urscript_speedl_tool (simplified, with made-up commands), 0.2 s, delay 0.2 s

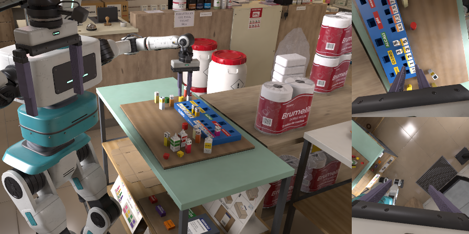R -258 330 721, 0 100 0, -49 0 -87, 128. L 62 669 1568, 0 100 -2, -97 0 -25, 32. Base. Camera 788, 1 45 89, 100 -3 0

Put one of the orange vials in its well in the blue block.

right: speedl(in_tool([0.000, 0.000, 0.000, 0.00, 0.00, 0.00]), a=5)
right: rq_move(0)
left: speedl(in_tool([-0.137, 0.071, 0.034, -0.01, -0.01, 0.15]), a=5)
left: rq_move(191)
set_base([0.000, 0.000, 0.00])
